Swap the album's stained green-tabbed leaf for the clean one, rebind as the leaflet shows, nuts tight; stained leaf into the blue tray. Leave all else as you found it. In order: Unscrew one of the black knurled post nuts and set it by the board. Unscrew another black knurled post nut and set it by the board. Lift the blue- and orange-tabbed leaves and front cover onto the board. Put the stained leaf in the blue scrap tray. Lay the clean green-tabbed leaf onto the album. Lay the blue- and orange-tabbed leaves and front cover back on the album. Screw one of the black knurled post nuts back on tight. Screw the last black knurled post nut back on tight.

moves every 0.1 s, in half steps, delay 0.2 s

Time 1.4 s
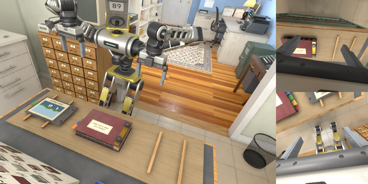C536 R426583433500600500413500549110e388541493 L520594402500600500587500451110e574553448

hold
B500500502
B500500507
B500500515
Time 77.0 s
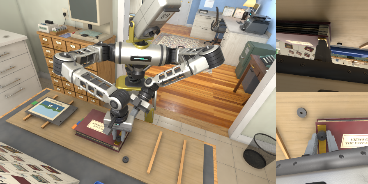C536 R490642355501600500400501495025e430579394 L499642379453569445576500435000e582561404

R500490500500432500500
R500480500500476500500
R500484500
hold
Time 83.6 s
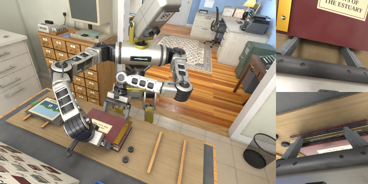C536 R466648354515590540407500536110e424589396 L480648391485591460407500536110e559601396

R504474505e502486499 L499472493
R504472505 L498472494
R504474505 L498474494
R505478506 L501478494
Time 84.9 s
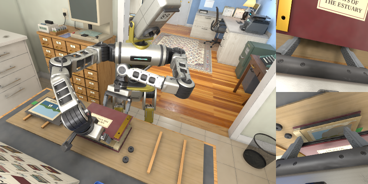C536 R467638354516591539408500538110e425584396 L482638390484591461407500538110e561596396

R553498492502518499500 L571496470498520501500
R562498490502522499500 L583496465498524501500
R566496492503524497500 L589498463498526501500
R569496492503524497500 L588498462498526501500
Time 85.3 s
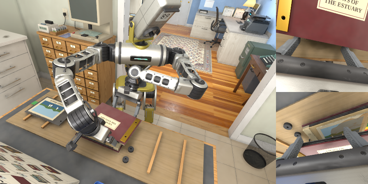C536 R477637351521591537414500551110e430584394 L497637385478591464414500551110e580597397

R570498491502524499500 L588496462497524500500
R572498493500524497500 L589494460496526501500
R572498493500524497500 L588496459497526503500
R573498494500524497500 L586498460498526501500
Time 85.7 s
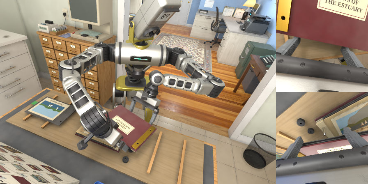C536 R490637348528591532426500567110e436585392 L517637378471591469426500567110e603598406

R576498495502526496500 L586496460498526501500
R576496495502526496500 L585496458497526503500
R579496495500526497500e540490495 L585496458497526503500
R579496495500526497500e543490496 L584496457496526501500
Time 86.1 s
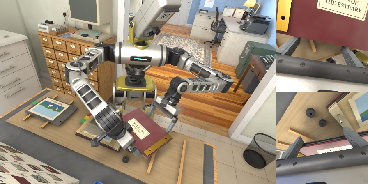C536 R505638346534590526441500581110e443585390 L537637369465590475441499581110e618598418

R580496496500526497500e544498497 L584496457497526500500e525494531
R578500498500526497500 L579500458498526501500e517494520
R571508498500522497500 L570508463497522503500
R561520499500518497500 L555520470497518503500
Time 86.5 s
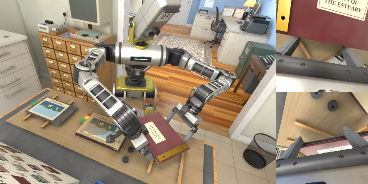C536 R520638344539591518459500591110e452584390 L556638361461590483459499591110e624598424

R543536501500512497500 L535536479498512501500
R528548503500506497500 L514546489498506501500
R515548503 L501548494
R511542504 L495542497
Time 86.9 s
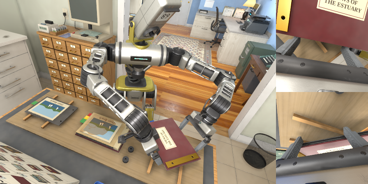C536 R528646343540591514468500595110e458588389 L565645356459590487468499595110e624601426

R509528505 L494528499498500501500
R509516505 L494516499
R509510505 L493510498
R508508504 L493508498
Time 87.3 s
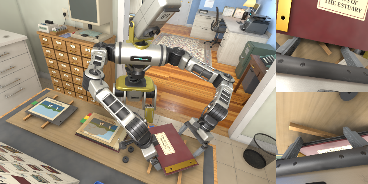C536 R528653343540591513468500595110e459592389 L566652356459590487468499595110e624603426

R508504504
hold
R505500503 L494500499
R503500503 L498500501
R498500501 L501500502
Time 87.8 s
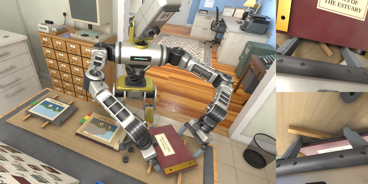C536 R528654343540590513468500595110e459593389 L566654356459590487468500595110e624604426

R494500499 L505500503
R490500498 L509498505
R489498496 L511498504
R489490496 L511492504
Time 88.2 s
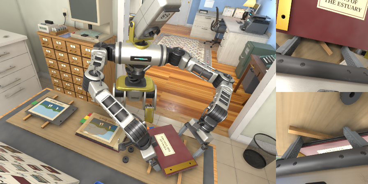C536 R527654343541590514468500595110e458593389 L567653357459590486468500595110e625604427

R490480498 L510482502
R493470498 L507470502
R497462500501502502500 L501462502502498499500
R494444502503504503500 L493446501503494497500
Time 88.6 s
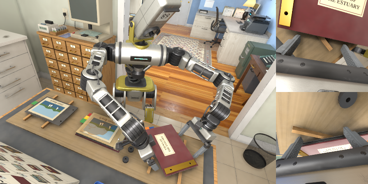C536 R525650342541590514468500595110e456591389 L569650357459590486468500595110e626602428

R484430508502508506460 L481436502506490495460
R452440524502512509460 L450446508511482494460
R422462541503516513460 L418466513515476490460
R397484551503520516467e394452525 L396484516515472487468e447478442
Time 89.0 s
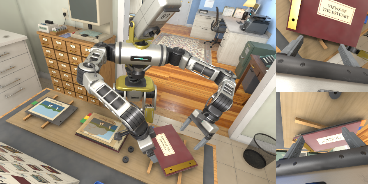C536 R520637345538592513474498596071e449582390 L564638358462592487460496592070e624598424

R389496558504522517500 L387496518515470487500
R385502561504522517500 L386500519515468487500
R385504561504522517500 L383502519514466486500
R385502561501524517500 L383502519511466485500
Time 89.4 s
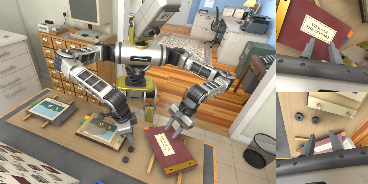C536 R497635357528596509490494599038e426573397 L540636362474596492440491580038e610594411

R385502561501524517500e413480564 L385500517511466485500
R385502561501522517500e418486570 L385500517510466487500
R383502560501522517500e422496575 L387502518510466487500
R383502560501524517500 L402504516507468486500
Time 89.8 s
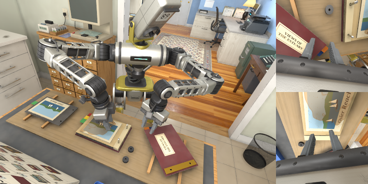C536 R472635370518598505508494599038e406569411 L514636366487599495421492561038e586590398

R388506559500524516500 L421504514505472488500
R404518550498524517500 L448510509505474488500
R424530540498522517500 L473514504504478489500
R454534523497518513500 L488508502502488496500
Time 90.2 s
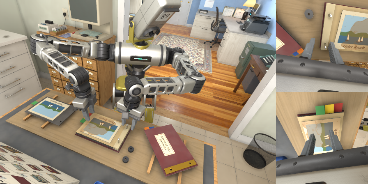C536 R449637382507600501527497596038e391573428 L497638369498600499409498542038e565588395

R479532509499512508500 L497502500500496500500
R494520502501506504500
hold
hold
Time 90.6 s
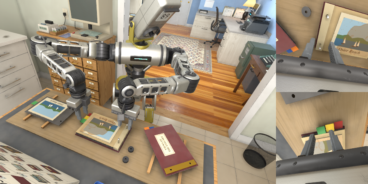C536 R442643385500600500536500593038e388577432 L495639369500600500407500536038e562588395

hold
R499514498 L500518500
R497528500 L499536498
R496532498 L499544498
R497526500 L499540498
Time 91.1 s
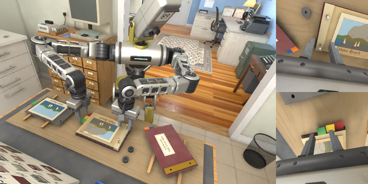C536 R442645385500600500536500593038e388577431 L495641369500600500407500536038e562590395

R500520500498500501500 L499528498
R500512500 L499516498
R500506500 L500506500
hold
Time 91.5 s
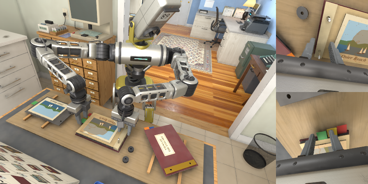C536 R442650385500600500536500593038e389579431 L495649368500600500407500536038e562594395

L502500499
R500500500500500500462 L502500499502498499462
L500500500
L498500501500500500500
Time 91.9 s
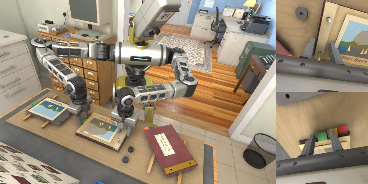C536 R442651385500600500536500593037e389579431 L495649368500600500407500536038e562594396

hold
L500498500
L500488500
L500478500
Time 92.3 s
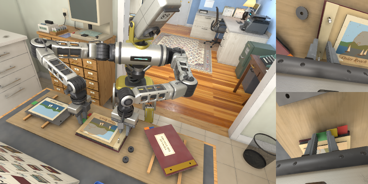C536 R442651385500600500536500593025e388579431 L495649368500600500407500536023e562594396

L500472500
R499498498 L500470500
R500488500 L500468500
R502476499 L500466500
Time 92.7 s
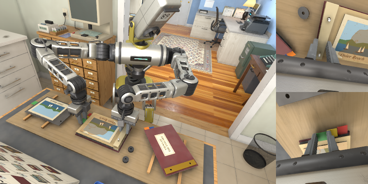C536 R442651385500600500536500593025e388579431 L495644368500600500407500536023e562591395

R502470499 L500458500
R500468500 L504450499
R500468500 L521446491
R500470500 L543448480
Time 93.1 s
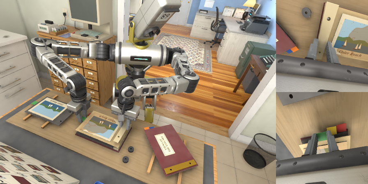C536 R442646385499600500536500593025e388577431 L495636368500600500407500536023e562586396

R500472500 L558462473
R502474499 L563476469
R500484500 L552488475
L536494484
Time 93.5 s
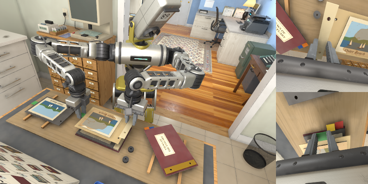C536 R442639385500600500536500593025e388576432 L505626364500600500407500536023e570582396

L516496492
hold
L500500500
hold
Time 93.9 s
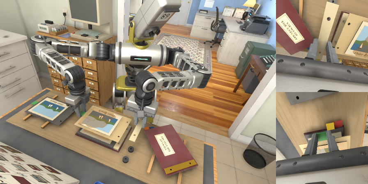C536 R442638385499600500536500593025e388576433 L511625361500600500407500536023e573582396

B500500501
B500500507
B500500518
B500500531
R504498499 L503500500 B500500544
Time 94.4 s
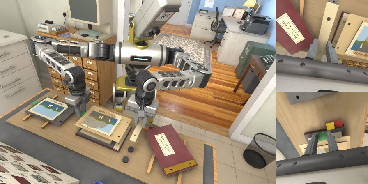C536 R443638384500600500535500594025e389576430 L513625361500600500406500535023e575582398

B500500554
L503500500 B500500563
B500500569
R502500499 B500500573
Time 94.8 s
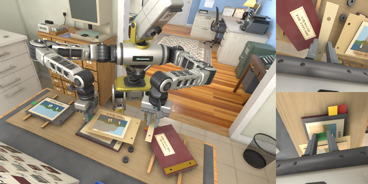C536 R458638376499600500521500598025e399576411 L530625362500600500402500521023e587582409

B500500575
B500500574
B500500571
B500500565
